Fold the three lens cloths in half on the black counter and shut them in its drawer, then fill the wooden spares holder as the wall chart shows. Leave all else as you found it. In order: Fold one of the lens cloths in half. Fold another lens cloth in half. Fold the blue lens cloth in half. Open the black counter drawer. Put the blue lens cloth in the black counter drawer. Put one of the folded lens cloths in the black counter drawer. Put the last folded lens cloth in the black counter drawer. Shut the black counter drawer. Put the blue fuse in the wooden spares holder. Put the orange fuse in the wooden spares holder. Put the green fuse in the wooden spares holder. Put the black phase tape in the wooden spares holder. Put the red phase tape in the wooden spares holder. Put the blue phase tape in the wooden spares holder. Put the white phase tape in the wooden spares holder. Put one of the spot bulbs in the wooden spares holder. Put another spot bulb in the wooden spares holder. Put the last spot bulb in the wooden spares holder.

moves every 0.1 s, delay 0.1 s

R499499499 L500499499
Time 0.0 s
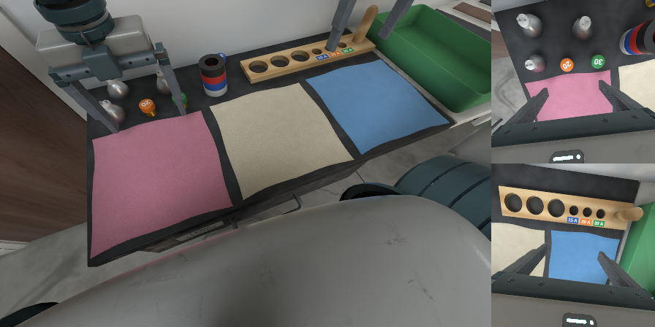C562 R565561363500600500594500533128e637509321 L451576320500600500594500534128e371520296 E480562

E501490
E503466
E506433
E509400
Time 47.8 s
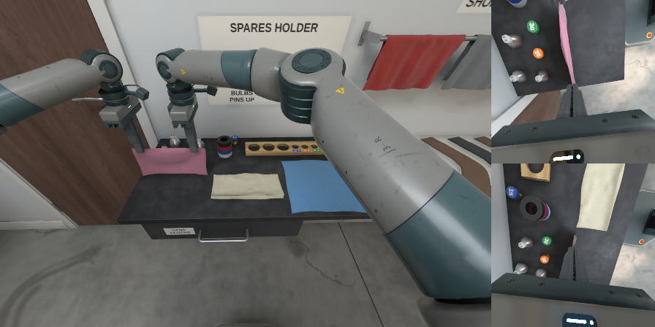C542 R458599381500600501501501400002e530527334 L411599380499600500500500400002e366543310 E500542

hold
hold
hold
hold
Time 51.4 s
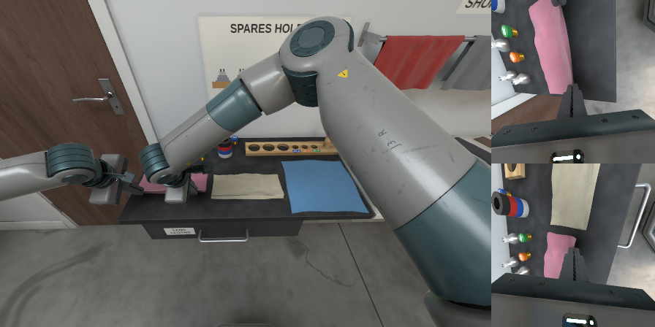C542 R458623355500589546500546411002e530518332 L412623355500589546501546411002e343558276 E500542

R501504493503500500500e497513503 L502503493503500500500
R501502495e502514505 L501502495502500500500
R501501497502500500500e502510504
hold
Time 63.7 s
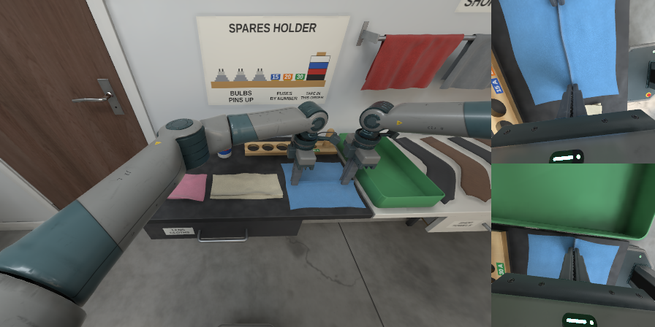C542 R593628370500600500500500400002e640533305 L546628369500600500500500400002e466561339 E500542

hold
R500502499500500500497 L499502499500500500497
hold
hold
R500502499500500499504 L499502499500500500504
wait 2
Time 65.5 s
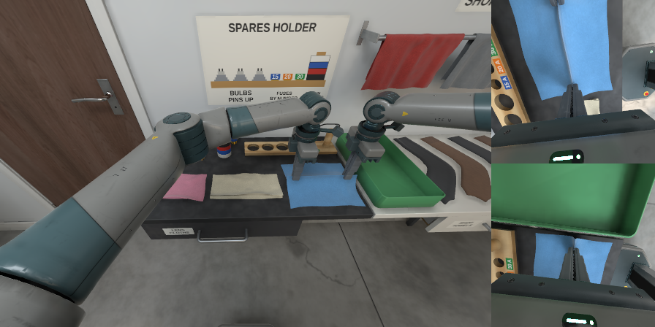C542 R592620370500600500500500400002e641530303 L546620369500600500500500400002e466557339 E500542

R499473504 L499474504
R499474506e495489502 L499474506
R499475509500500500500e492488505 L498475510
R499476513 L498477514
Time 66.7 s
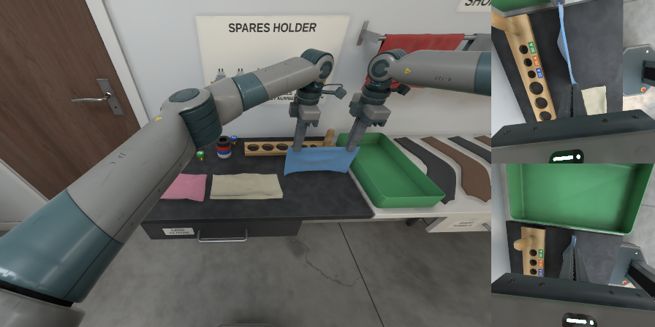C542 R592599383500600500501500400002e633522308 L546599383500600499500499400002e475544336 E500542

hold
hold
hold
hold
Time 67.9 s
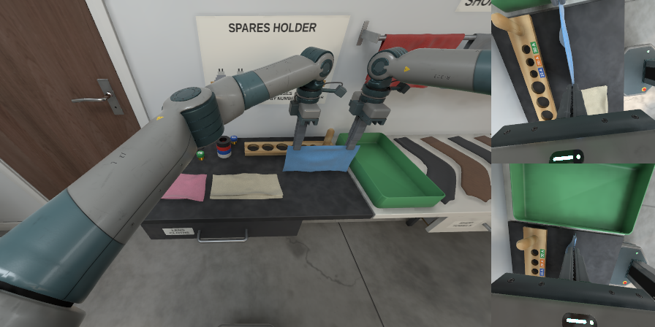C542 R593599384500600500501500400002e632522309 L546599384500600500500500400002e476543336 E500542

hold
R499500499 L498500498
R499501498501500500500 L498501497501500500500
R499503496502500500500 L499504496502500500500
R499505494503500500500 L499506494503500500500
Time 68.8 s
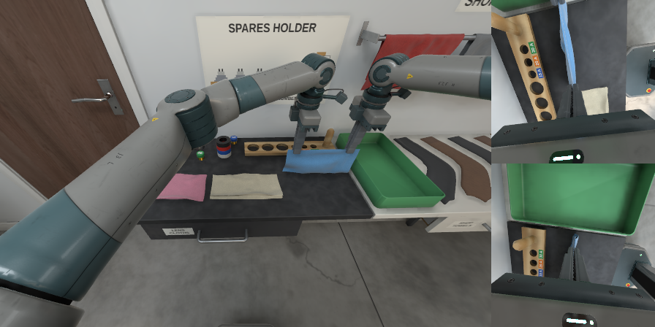C542 R593602382500600504501504400002e635523306 L546602382500600505501505400002e471545338 E500542

R499513487507500500500 L499513487507500500500
R499512486508501500500 L499513486507500500500
R499512486508500500500 L499513486507500500500
R499512486508500500500 L499512486508500500500
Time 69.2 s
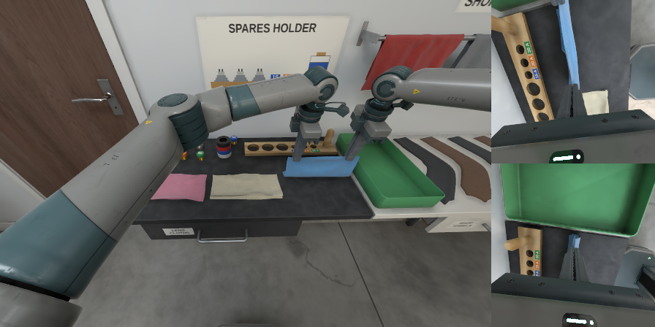C542 R593607378500599512500512401002e641525301 L546607378500599513501513401002e466548339 E500542

R499512486508500500500 L499512485508500500500
R499512486508500500500e513505484 L499512485508500500500
R499512485508500500500e513507484 L499512485508500500500
R499511485508500500500e513508484 L499512485508500500500
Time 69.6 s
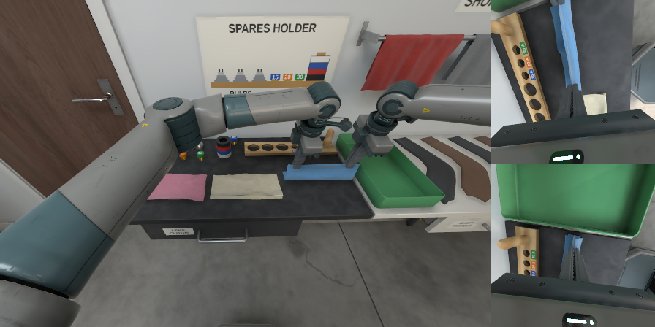C542 R593612374500598521500521402002e646528295 L546611373500598522501522402002e463550340 E500542

R499511485508500500500 L499511485507500500500
R499511485508500500500 L499511485507500500500
R499511485507500500500 L499511485507500500500
R499510484507500500500 L499510484507500500500
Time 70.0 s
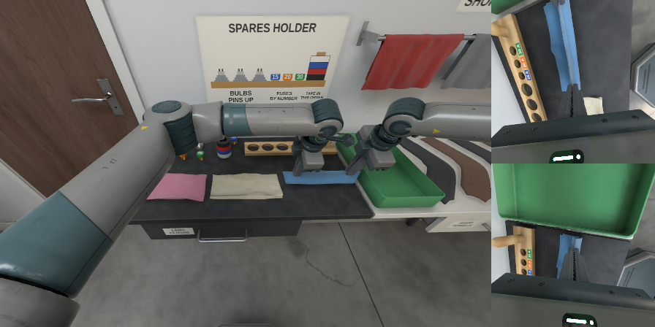C542 R593615369500595531500531405002e650530290 L546616368500595531501531405002e461552341 E500542

R499510484507500500500 L499510484507500500500
R499510484507500500500 L499510484507500500500
R499510484507500500500 L499510484507500500500
R500509484507500500500 L499510484507500500500e505502499
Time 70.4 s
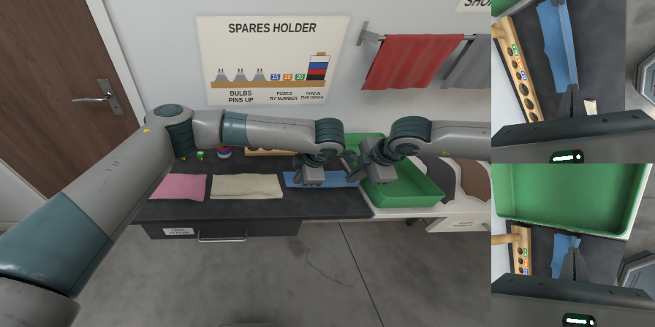C542 R592619364500592539500539408002e654534284 L546619363500592539501539408002e461554341 E500542

R499509484507500500500 L499509484506500500500
R500508485506500500500 L499508485506500500500
R499506487505500500500 L499506487505500500500
R499504490504500500500e506514490 L499505489504500500500
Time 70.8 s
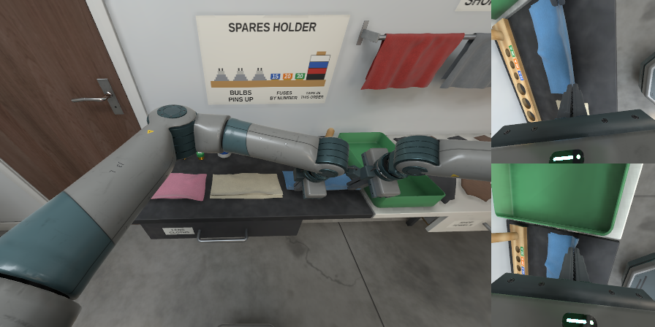C542 R592622359500589546500546411002e657539279 L546622359500589546501546411002e462554340 E500542

R499503493503500500500e506511492 L499503493503500500500
R500502494502500500500 L499502495
L499501497
hold
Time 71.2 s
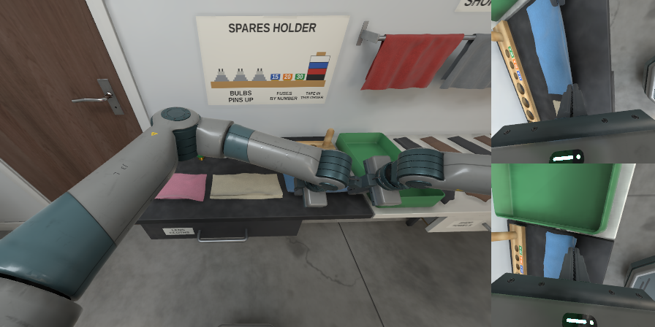C542 R593625356500587549500549413002e659543276 L546625356500587549500549413002e464555340 E500542

R499499499
hold
hold
R499499499501500500516 L499498499501499500516
hold
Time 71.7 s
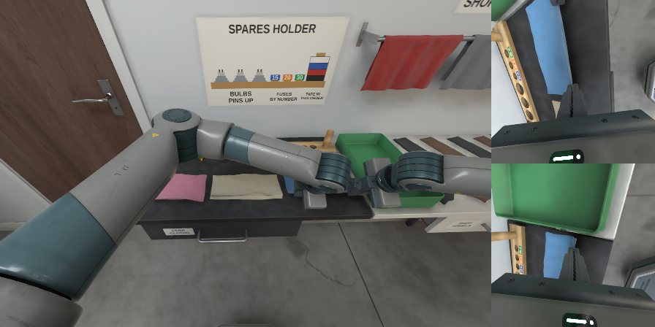C542 R593625356500587549500549413002e659544276 L546626355500587549500549413002e464556340 E500542

hold
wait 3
R499498499
R499497497 L499498497
R499495496 L499496496
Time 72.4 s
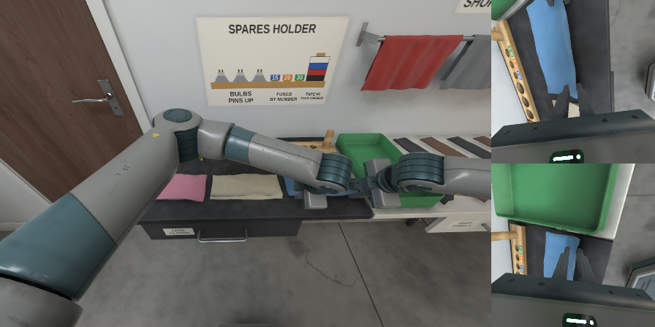C542 R593625356500587550500550413018e660544276 L546625355500586550501550414018e464556340 E500542

R499494494 L499495494
R499494493 L499494493
R499494492 L499494492
R499493492 L499493492
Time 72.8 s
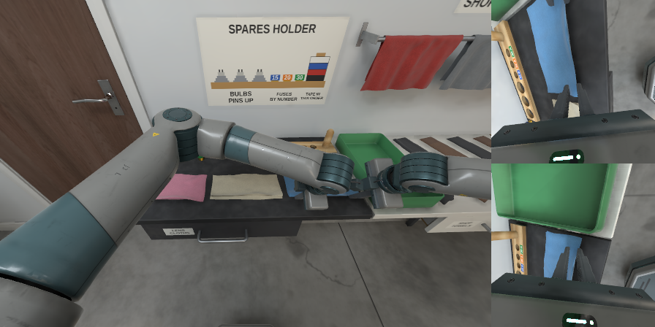C542 R592624354500586550500550414018e660544274 L546624354500586550501550414018e464555340 E500542

R499493492 L499493492
R499494492 L499494492
R499495494 L500495493
R500496496
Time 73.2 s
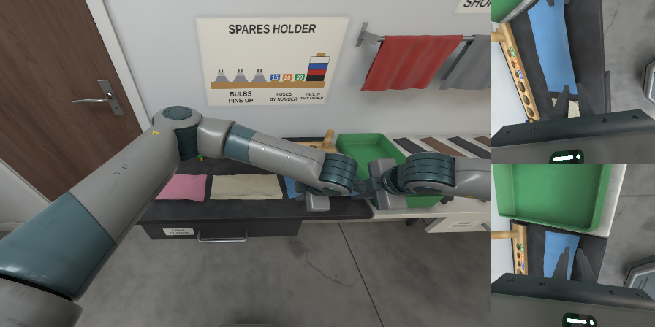C542 R592622352500586550500550414018e661544272 L546622352500586550501550414018e465554340 E500542

hold
R499498498 L499498498
hold
hold
hold
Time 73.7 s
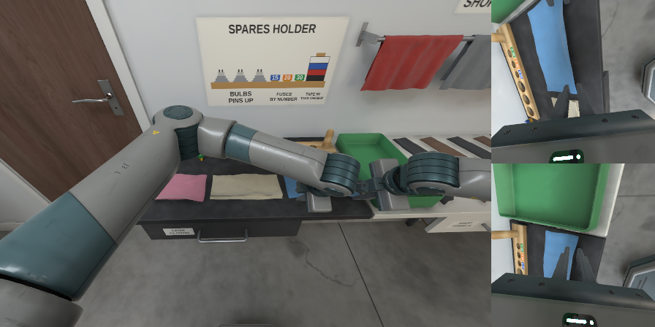C542 R592621351500587550500550413018e661544271 L546622351500586550501550414018e465554340 E500542

hold
R499495499e498496502 L499495499
R499488499e499488501 L499488499e500490500
R499479499e499481501 L499479499e500481500
R499471499e500475500 L499471499e500474500
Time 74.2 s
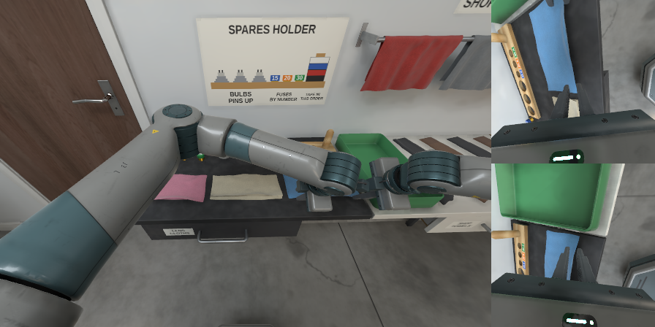C542 R592620351500587550500550413018e661543271 L546621350500587550501550413018e465554340 E500542

R499467499e500471500 L499467499e500470500
R500467499e500471500 L499467500e500471500
R500468499e500471501 L499469500e500472500
R499470499e500472501 L499471500e501473500
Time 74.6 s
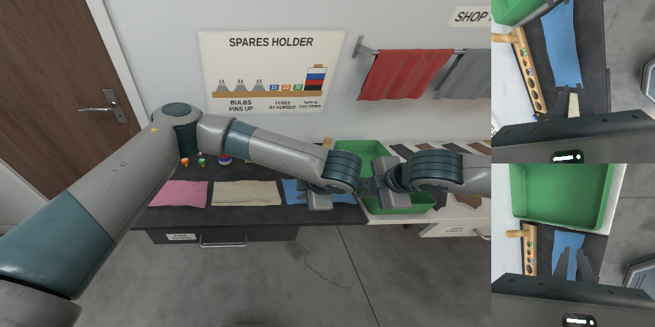C542 R593619351500587550500550413018e661544271 L546619351500587550501550413018e465553340 E500542

R499470499e499472502 L499471499e501472500
R499471499e499472502 L499471499e501472500
R499472499e499472502 L499472499e501472500
R499476499e499473503 L499476499e501475500
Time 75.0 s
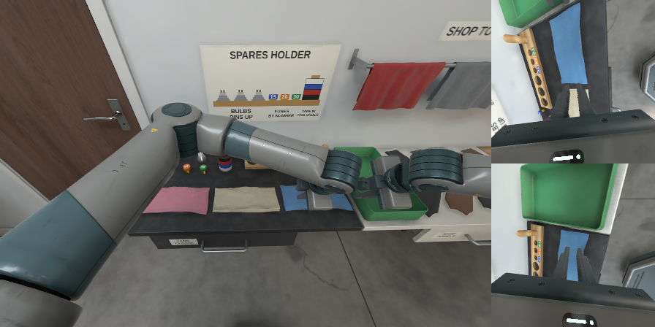C542 R593619351500587550500550413018e661544271 L546620351500587550501550413018e465554340 E500542

R499484499e498481503 L499484499
hold
hold
hold
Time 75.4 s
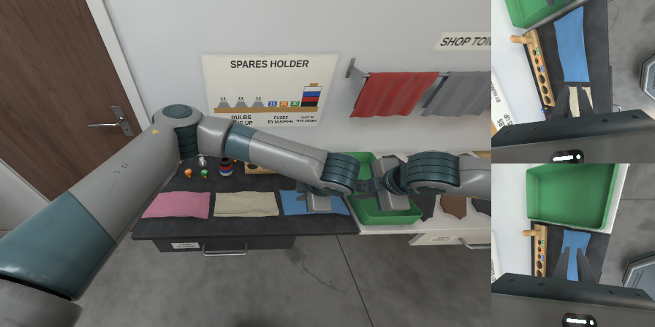C542 R593621351500587550500550413018e661543272 L546621351500587550501550414018e465553340 E500542

hold
hold
B496500500
R499498499 B483500500
B467500501
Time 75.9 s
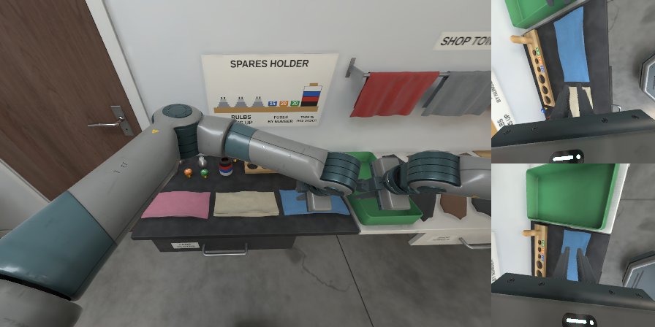C542 R592621351500587550500550413018e661543271 L546621350500587550501550413018e465553339 E500542

B456500502
B452500501
L499498498 B457500501
B470500501
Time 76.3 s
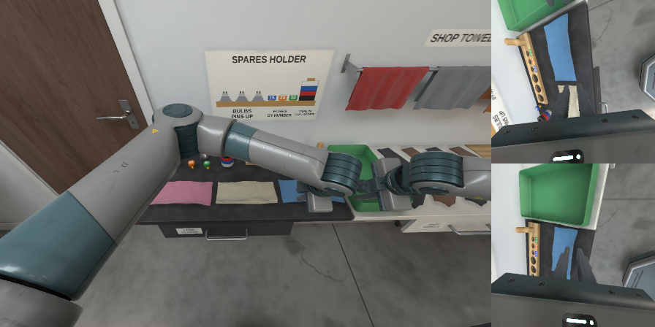C542 R593620350500586550500550414018e661543271 L546620350500586550501550414018e465553340 E500542

B487500500
hold
hold
hold
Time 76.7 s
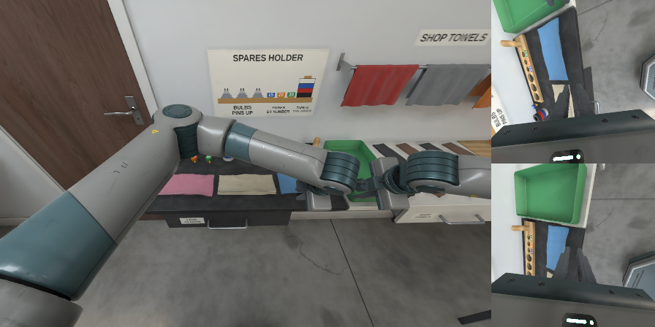C542 R593621352500586550500550414018e661543273 L546621352500586550501550414018e465553341 E500542

hold
hold
hold
hold
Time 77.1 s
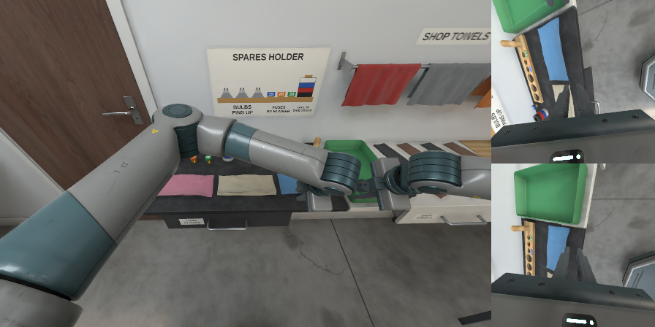C542 R593620351500586550500550414018e661543271 L546621350500586550501550414018e465553340 E500542

hold
hold
hold
hold
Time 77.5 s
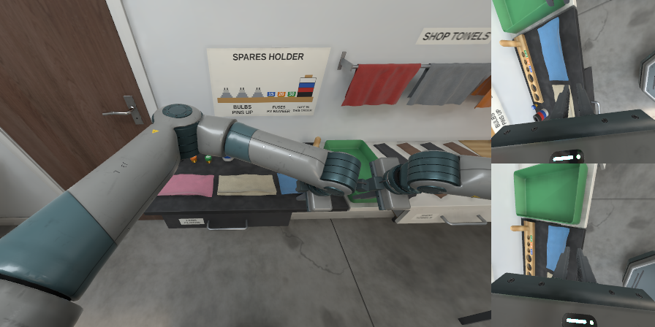C542 R592621351500587550500550413018e661543271 L546621351500587550501550413018e465553340 E500542

L495500498500500500516
L490501497499500500500
L480504494498500500500
L470506491497500500500
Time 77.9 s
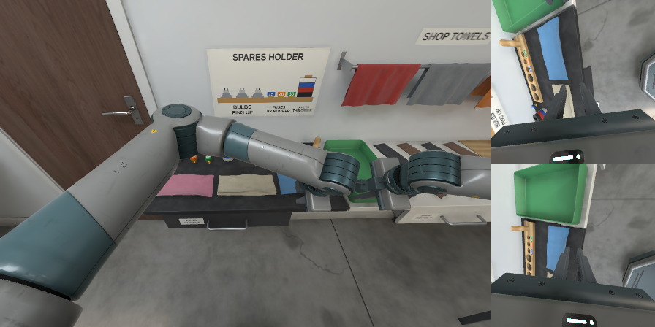C542 R592621351500587550500550413018e661543271 L545621350500587550501550413034e464553340 E500542

L460510488496500500500
L453514487495500500500
L450518488494500500500
L449520489493499500500
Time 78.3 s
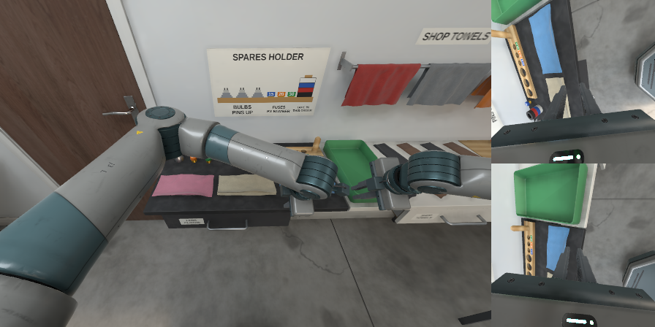C542 R592621351500587550500550413018e661543271 L533624347500589546501546411034e453556342 E500542

L451522491493499500500
L453524491493500500500
L455526493493500500500e454512496
L457527494493500501500e458514494
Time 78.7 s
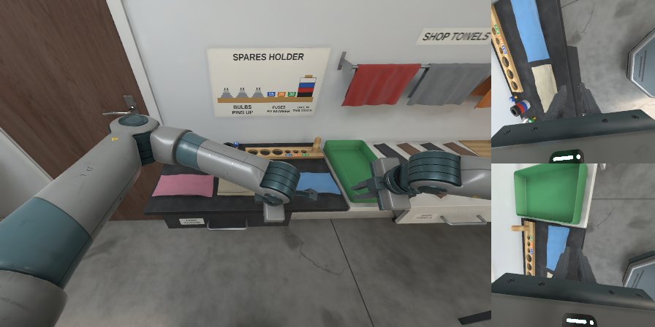C542 R593621351500587550500550413018e661543271 L517632344500592539502539408034e436561342 E500542

L460529495494500501500e459515493
L462530496494500500500
L464531497494500500500
L466531497494499500500
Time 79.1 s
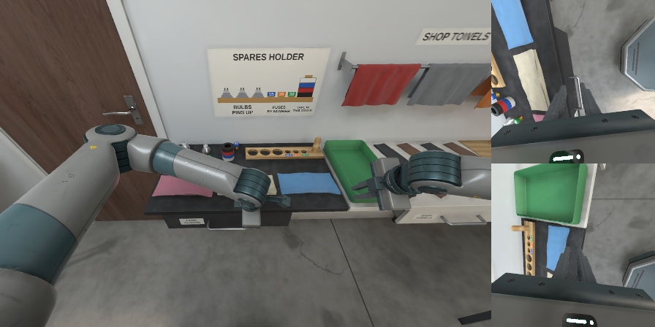C542 R593621351500587550500550413018e661543271 L503642343500595532501532405034e422566340 E500542

L468532499495500500500
L470534501
L473537506
L476540509
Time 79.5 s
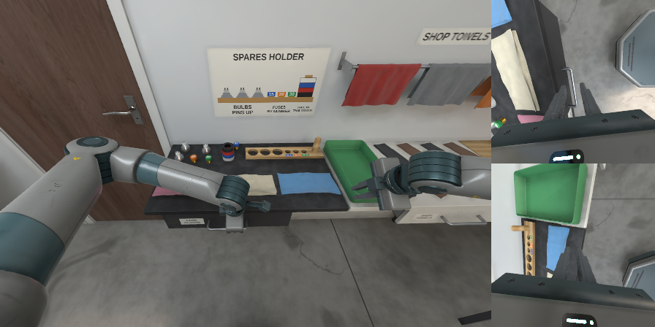C542 R593621351500587550500550413018e661543271 L492653343500596526501526404034e410572336 E500542

L480537510
L484533509
L489524508e493509495
L492516505
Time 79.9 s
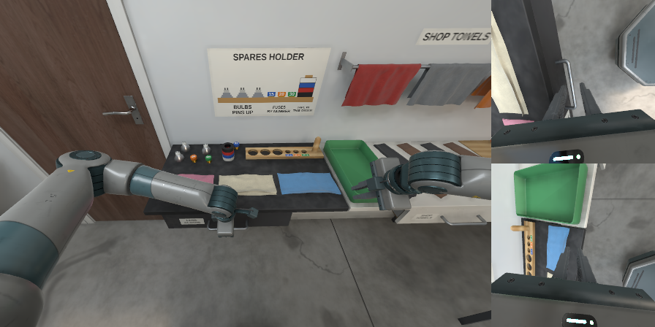C542 R593621351500587550500550413018e662543271 L485666346500597526501526403034e404579332 E500542

L496507502500500500500
hold
L499500500
hold
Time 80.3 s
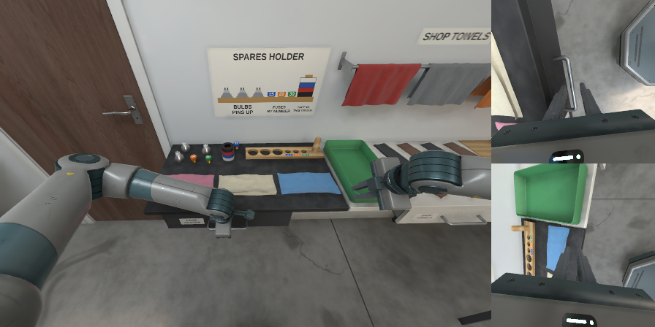C542 R593620351500587550500550413018e662543271 L484670348499597526501526403034e403580331 E500542

hold
hold
L499502500
R499499499 L499504501
L499508502
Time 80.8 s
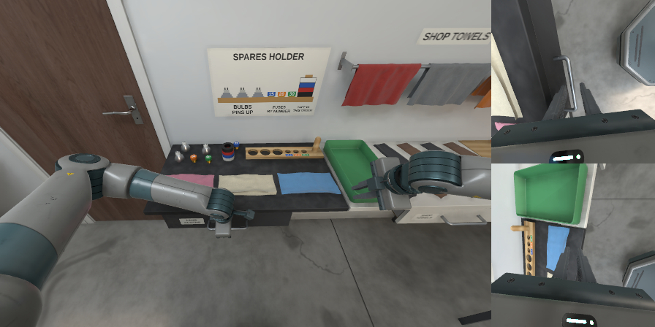C542 R593620351500587550500550413018e662543271 L483671348499597526501526403034e403580331 E500542

L500511503
L500513503
L500514504
L499513504
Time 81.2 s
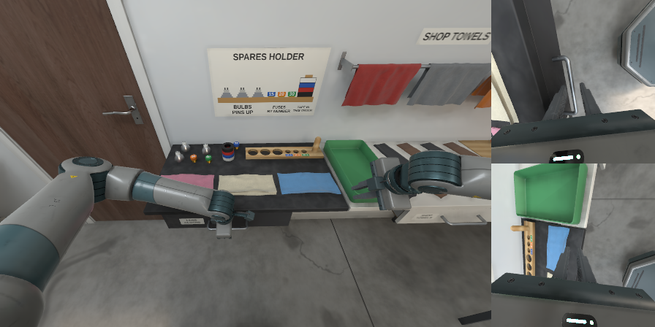C542 R593620351500587550500550413018e662543271 L484675349499597526501526403034e403582331 E500542

L499513504500499499500
L499511503
L499508502
L499504502
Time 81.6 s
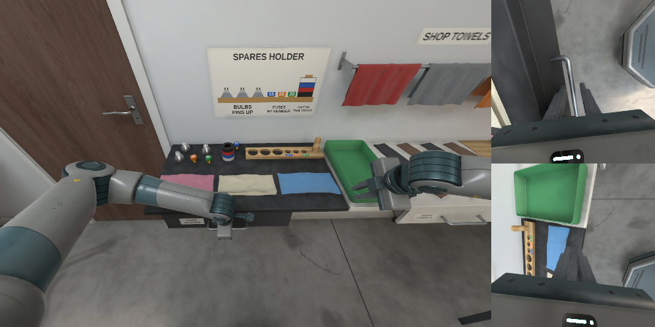C542 R593620351500587550500550413018e662543271 L484679350500597526502526403034e404585330 E500542

hold
hold
hold
L500499499501500500466
hold
